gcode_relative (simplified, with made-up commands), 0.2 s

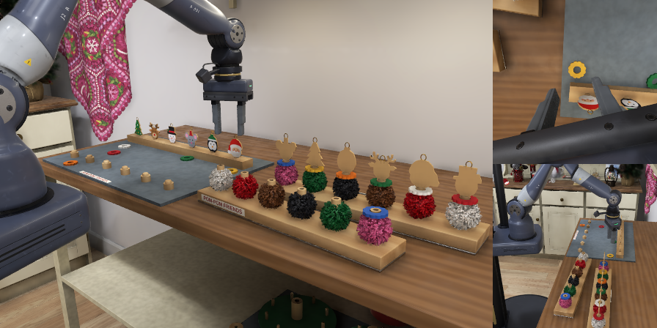R 541 -185 119, -1 0 -100, -10 100 0, 49. Base. Camera -386 -686 348, 86 42 -29, 43 -90 -3

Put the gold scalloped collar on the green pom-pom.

G91 G1 X3.8 Y5.5 Z-3.3
